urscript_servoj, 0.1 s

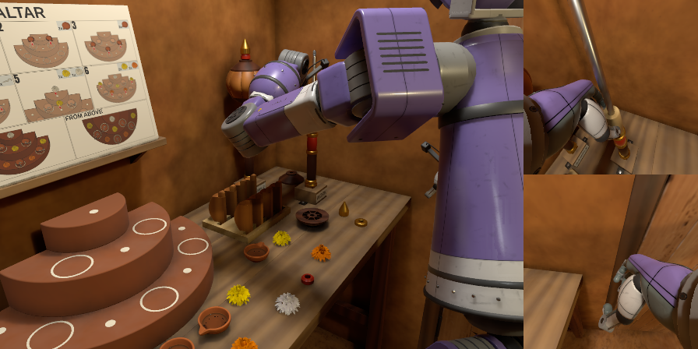R joints 63 50 -80 125 4 -94 140, 435 -183 69, 34 22 -91, 54 -84 0, 30, tips 16 16 107, 16 78 108, 6 43 74, -10 40 66. L joints 79 41 -39 97 54 -74 47, 611 157 281, 4 -37 -93, -100 -4 -2, 15, tips 16 -26 124, 16 -67 125, 6 -45 63, -11 -43 56. Torso joints 441. Base. Camera -549 451 562, 92 -11 -37, -12 -99 -2
servoj([1.0974, 0.8729, -1.3913, 2.1755, 0.0726, -1.6397, 2.4472]) # right
rq_move(175) # right
set_thumb([0.016, 0.016, 0.107]) # right
set_index([0.016, 0.078, 0.108]) # right
set_middle([0.006, 0.043, 0.074]) # right
set_ring([-0.010, 0.040, 0.066]) # right
servoj([1.3800, 0.7146, -0.6868, 1.7015, 0.9360, -1.2900, 0.8185]) # left
rq_move(216) # left
set_thumb([0.016, -0.026, 0.124]) # left
set_index([0.016, -0.067, 0.125]) # left
set_middle([0.006, -0.045, 0.063]) # left
set_ring([-0.011, -0.043, 0.056]) # left
set_torso([0.441])
set_base([0.000, 0.000, 0.0000])

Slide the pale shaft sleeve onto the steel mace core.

rq_move(174) # right
servoj([1.3693, 0.7155, -0.6886, 1.7035, 0.9287, -1.2811, 0.8202]) # left
rq_move(255) # left
set_thumb([0.016, -0.041, 0.121]) # left
set_index([0.017, -0.053, 0.121]) # left
set_base([0.000, 0.000, 0.0001])
